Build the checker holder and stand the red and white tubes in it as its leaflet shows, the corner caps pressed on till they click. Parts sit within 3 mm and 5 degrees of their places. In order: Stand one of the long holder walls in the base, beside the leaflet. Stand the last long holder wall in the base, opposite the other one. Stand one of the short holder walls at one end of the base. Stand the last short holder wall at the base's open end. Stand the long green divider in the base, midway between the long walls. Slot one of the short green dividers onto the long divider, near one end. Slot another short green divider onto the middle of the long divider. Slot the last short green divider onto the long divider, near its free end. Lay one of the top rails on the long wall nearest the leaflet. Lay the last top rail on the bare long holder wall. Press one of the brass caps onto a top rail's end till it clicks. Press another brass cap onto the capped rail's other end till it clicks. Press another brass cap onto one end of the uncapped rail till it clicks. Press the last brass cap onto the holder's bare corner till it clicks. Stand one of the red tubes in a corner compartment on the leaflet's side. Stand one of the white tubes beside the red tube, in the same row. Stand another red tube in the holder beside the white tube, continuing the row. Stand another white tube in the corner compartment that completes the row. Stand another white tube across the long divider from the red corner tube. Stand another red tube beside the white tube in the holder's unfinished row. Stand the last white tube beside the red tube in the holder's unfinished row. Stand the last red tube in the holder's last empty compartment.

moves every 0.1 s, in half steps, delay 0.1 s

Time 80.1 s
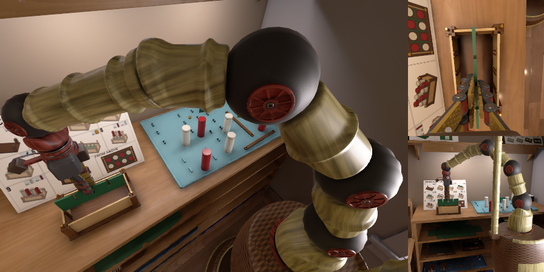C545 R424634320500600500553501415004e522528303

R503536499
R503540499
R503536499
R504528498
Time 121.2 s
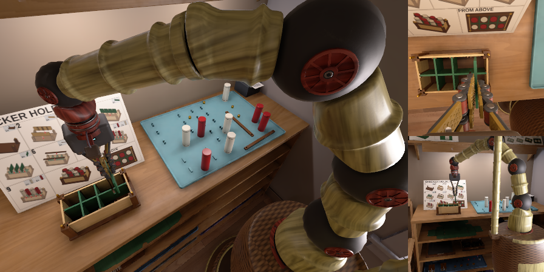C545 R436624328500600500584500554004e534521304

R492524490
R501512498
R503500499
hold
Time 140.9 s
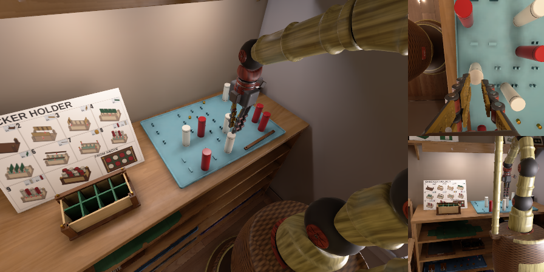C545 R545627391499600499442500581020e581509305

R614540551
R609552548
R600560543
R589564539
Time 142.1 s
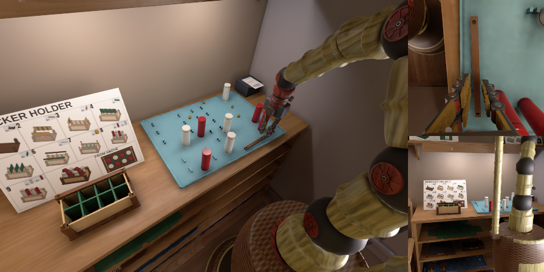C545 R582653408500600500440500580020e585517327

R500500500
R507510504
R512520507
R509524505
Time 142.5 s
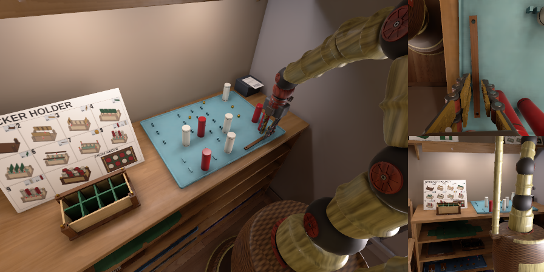C545 R583655409500600499440500580020e586518330

R504520500502502501480
R501510498
hold
hold
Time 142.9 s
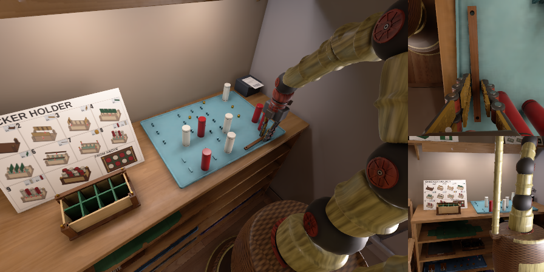C545 R584659409499600500440500580020e586519331

hold
hold
hold
hold
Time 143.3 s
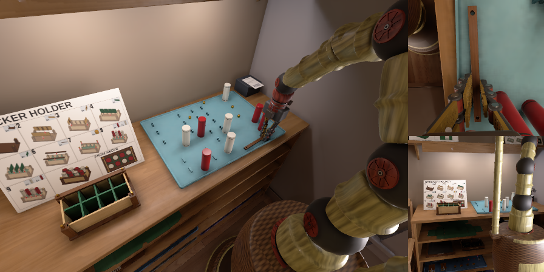C545 R584659410499600500440500580014e586519331

R501494498
R501480498
R498462496
R489444487
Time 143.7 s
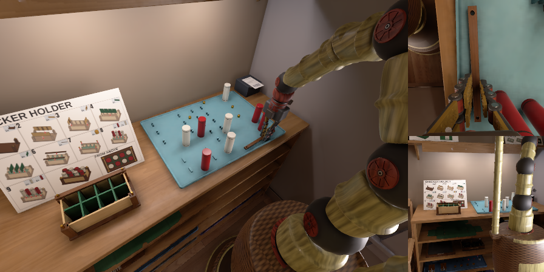C545 R584656410499600500440499580013e586517329

R478436475
R451438457
R427446438
R413458423
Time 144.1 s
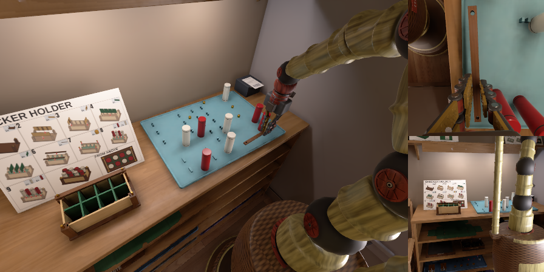C545 R576644403500600501440499580013e584512315

R406466416497502501500
R404472415
R405472418
R406472416498502503500
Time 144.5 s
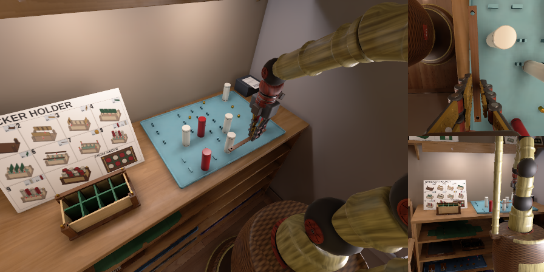C545 R556637385501600501441500581013e583509300

R406472416
R406474416
R403476417496502502500
R400478422
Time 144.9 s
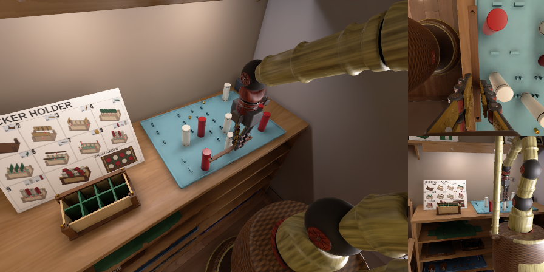C545 R535631367501600501442500582013e586509291

R398482425497502505500
R394486428497502505500
R392490431
R390494435496502502500
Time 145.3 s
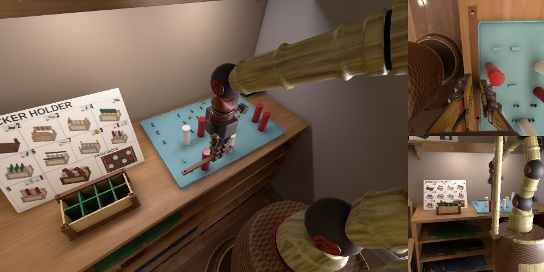C545 R513628350501600501444499583013e583508293

R386500437
R384502440498502503500
R385504443
R386506446498502503500
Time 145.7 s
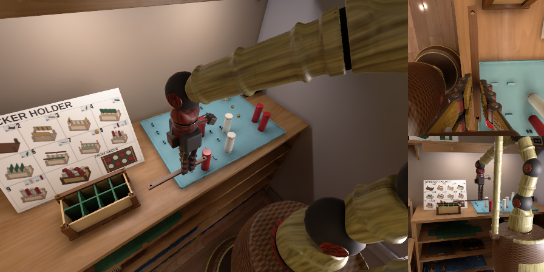C545 R488628337502600501445500583013e569510299

R383508447
R384508445498502503500
R386508446
R391508449
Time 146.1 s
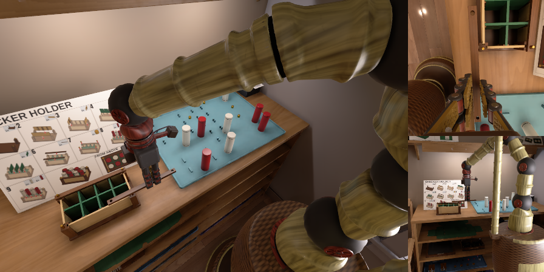C545 R462631325502600501446500584013e550514300

R399510451500502504500
R415512459
R435514468
R460516481
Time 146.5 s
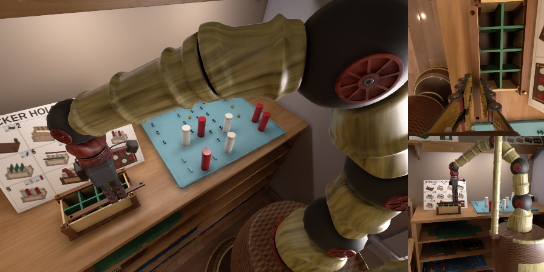C545 R442633315501600501447500585013e535520299

R482516491
R495508497499500502500
hold
hold
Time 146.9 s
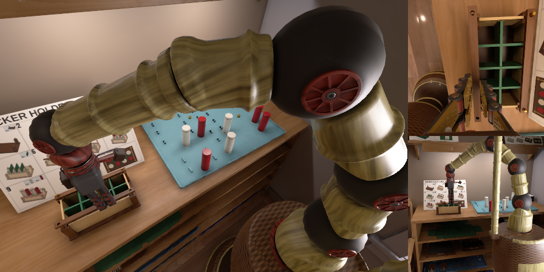C545 R438636313500600500447500585013e533522299

R503498499
hold
R504500500
R504502500
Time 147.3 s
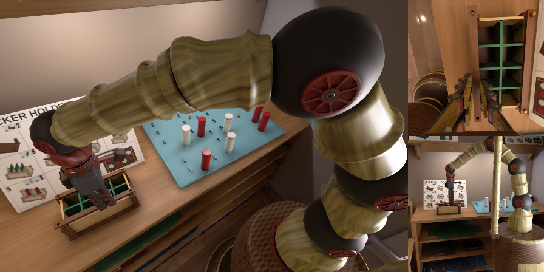C545 R438637313500600500447500585013e533522299

R504504500
R503504499
R503506499
R503508499
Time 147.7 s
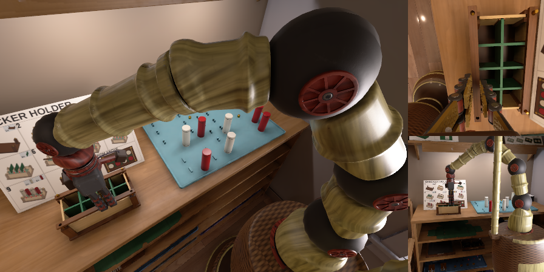C545 R438638313500600500447500585013e532522299

R503508499
R503508499
R503508499
R503506499
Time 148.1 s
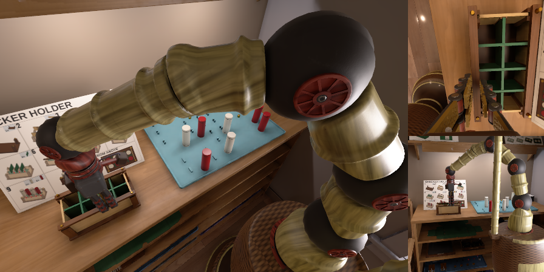C545 R438641314500600500447500585013e531523300

R503502499
hold
hold
R503498499500500500510
hold
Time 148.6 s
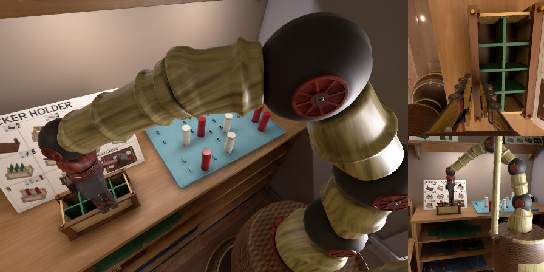C545 R438642314500600500447500585013e531523300

hold
hold
hold
hold
hold
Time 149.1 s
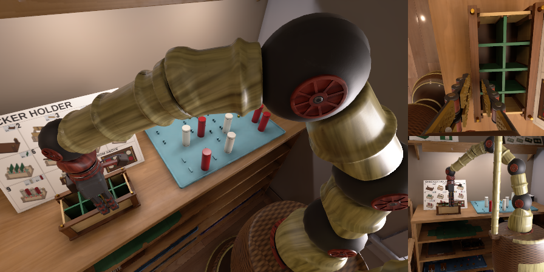C545 R438642314500600500447500585023e531523300

hold
R502488501500500500503
R502476501
R504468516
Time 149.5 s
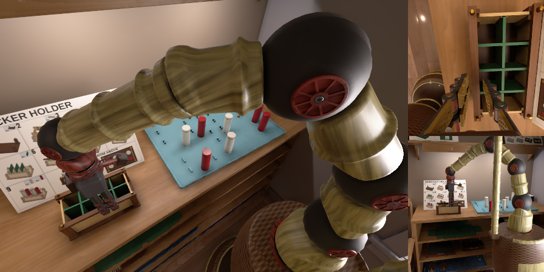C545 R438640314500600500447500585026e532523300

R506468541
R507470570
R511472599
R515476616
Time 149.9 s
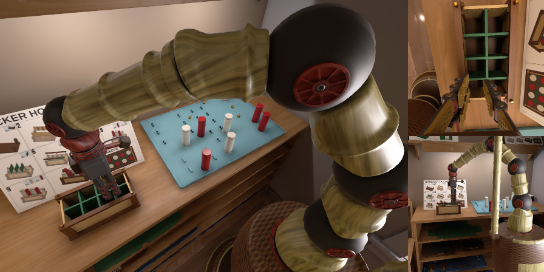C545 R439634328500600500447500585026e533522305

R523482621
R533492620
R543498619
R552504617
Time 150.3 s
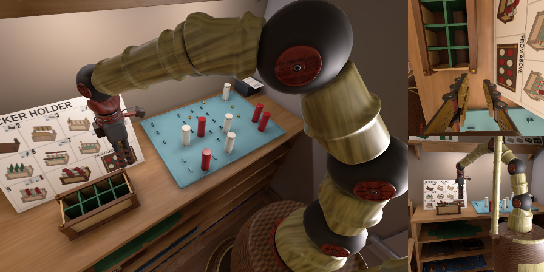C545 R445633355500600499447501585026e534523315

R558510614
R565514611
R567518607503498499500
R568518608
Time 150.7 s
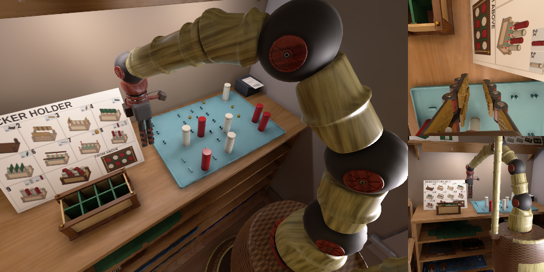C545 R458636380500600499446501584026e538524325

R569520606
R569520606
R568520605
R568520605
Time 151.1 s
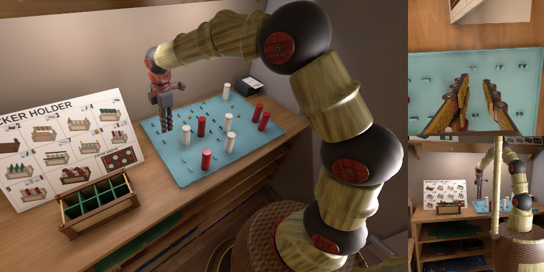C545 R472641404500600499446501584026e541528337

R568520605
R567520603
R564518599
R556518587
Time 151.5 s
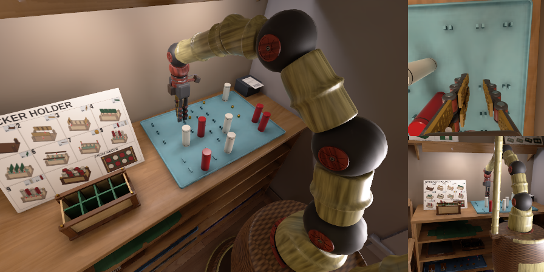C545 R486646427500600499446501584026e544534349

R545518569
R532516547
R519512527
R507508511
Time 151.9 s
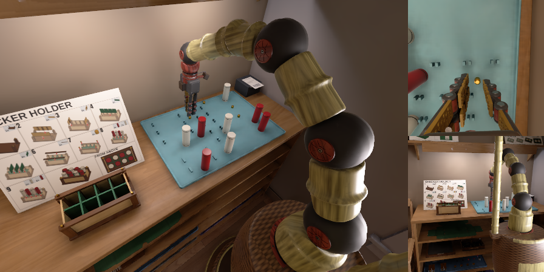C545 R493650439500600499446501584026e545539357

R503502502
hold
hold
R501508498
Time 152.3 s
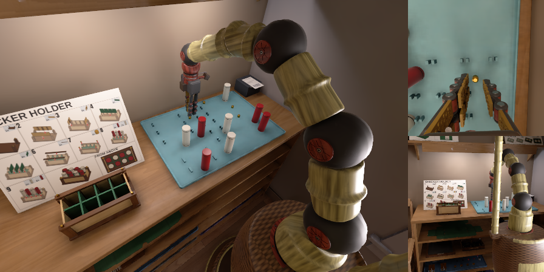C545 R493651439500600500446500584026e545539357

R502518497
R504528498
R503528499
R503524499
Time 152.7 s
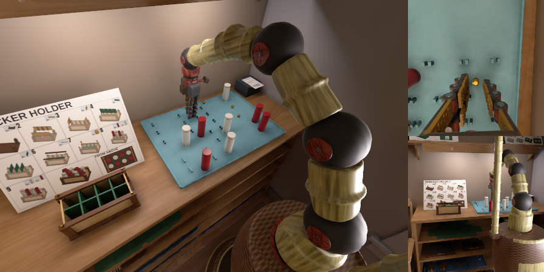C545 R493657439500600500446500584026e544541358

R501512498500500500474
R501502498
hold
R503496499
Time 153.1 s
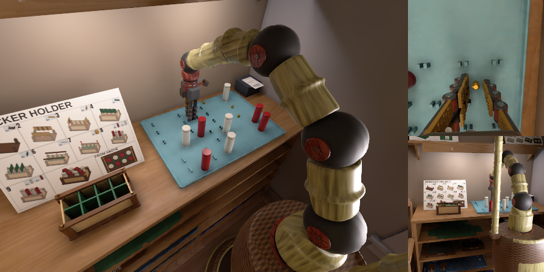C545 R493659439501600500446501584022e544542359

hold
hold
hold
hold
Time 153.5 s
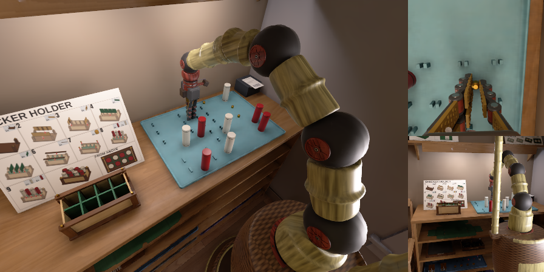C545 R493659439500600500446501584012e544542359

hold
hold
R503494499
R503480499
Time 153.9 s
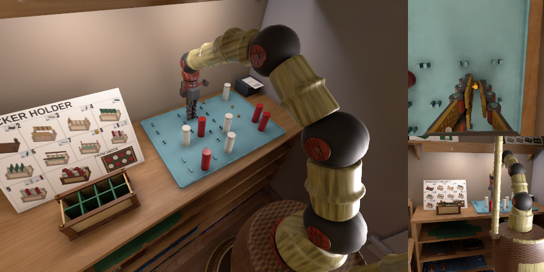C545 R493659439500600500446501584011e544542359

R502466497
R499460490
R492464479
R477466456
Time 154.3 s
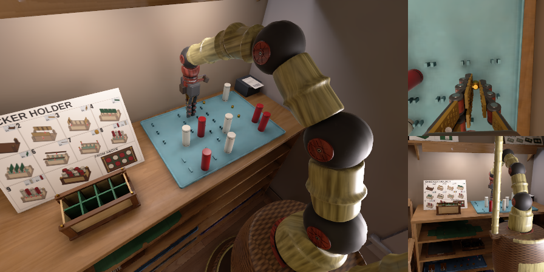C545 R492652437500600500446500584011e545538356

R463466434
R451468410
R444468399499500502500
R441468395
